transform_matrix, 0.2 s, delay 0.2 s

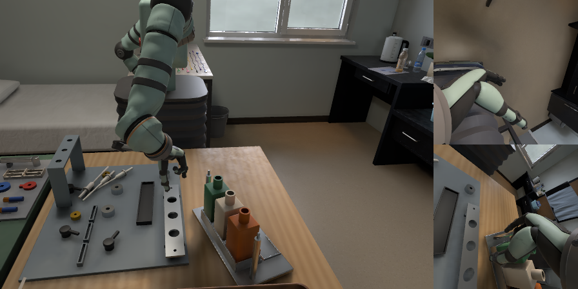R -5 -637 1018, 11 -9 -99, 66 75 0, 36, tips 13 6 105, 13 73 105, 5 36 63. L 145 240 812, 82 -57 -10, -7 -27 96, 81, tips 13 10 103, 18 -89 104, 3 -90 105. Base. Camera -29 -1282 1469, 16 86 -47, 99 -16 4
right matrix: -0.746 0.657 0.107 -0.005 0.651 0.754 -0.090 -0.637 -0.140 0.002 -0.990 1.018; gripper: 0.036; thumb: 0.013 0.006 0.105; index: 0.013 0.073 0.105; middle: 0.005 0.036 0.063
left matrix: 0.571 -0.070 0.818 0.145 0.779 -0.266 -0.567 0.240 0.257 0.961 -0.097 0.812; gripper: 0.081; thumb: 0.013 0.010 0.103; index: 0.018 -0.089 0.104; middle: 0.003 -0.090 0.105
base: 0.000 0.000 0.000

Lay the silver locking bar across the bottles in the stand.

right matrix: -0.527 0.848 0.047 -0.009 0.845 0.529 -0.076 -0.636 -0.089 0.000 -0.996 0.993; index: 0.013 0.072 0.105; middle: 0.005 0.037 0.063
